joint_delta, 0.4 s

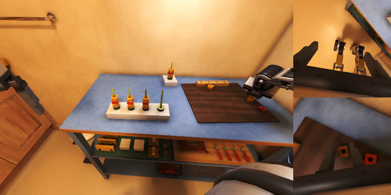R joints 80 103 -100 84 -125 54 75, 282 -751 870, 15 -60 -79, -97 -24 0, 34. L joints 110 45 -87 108 -71 101 -115, 397 170 1054, 0 0 -100, 0 -100 0, 110. Torso joints 369. Camera 116 -37 1251, 68 -34 -65, -44 -90 0

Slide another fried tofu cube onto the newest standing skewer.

R483482472482492468538500
